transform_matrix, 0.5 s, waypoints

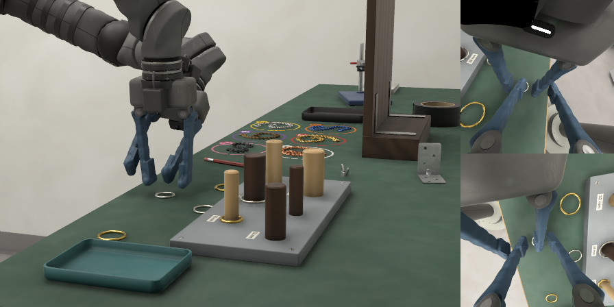R 482 -305 32, 2 5 -100, 94 -35 0, 44. L 454 -289 43, -33 -68 -65, -93 34 12, 50. Camera 533 -1522 332, 4 98 -21, 100 -4 0
right matrix: 0.345 0.939 0.020 0.482 0.937 -0.345 0.049 -0.305 0.053 0.002 -0.999 0.032; gripper: 0.044
left matrix: -0.135 -0.933 -0.334 0.454 -0.649 0.338 -0.681 -0.289 0.749 0.125 -0.651 0.043; gripper: 0.050

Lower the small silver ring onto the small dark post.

right matrix: 0.344 0.939 0.021 0.481 0.937 -0.345 0.049 -0.305 0.053 0.003 -0.999 0.017
left matrix: -0.135 -0.933 -0.334 0.454 -0.649 0.338 -0.682 -0.289 0.749 0.124 -0.651 0.024
